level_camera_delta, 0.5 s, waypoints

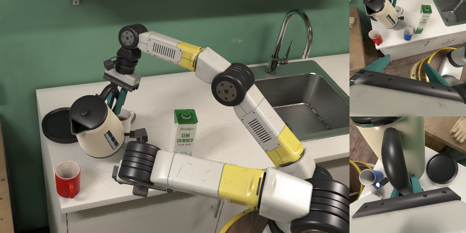R -91 1038 1231, -19 95 -24, -86 -5 51, 23. L 27 893 787, 7 83 55, 99 0 -13, 110. Camera 2140, 7 65 76, 99 -11 0

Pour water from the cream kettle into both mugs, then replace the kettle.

R519480489515464495477 L500500500
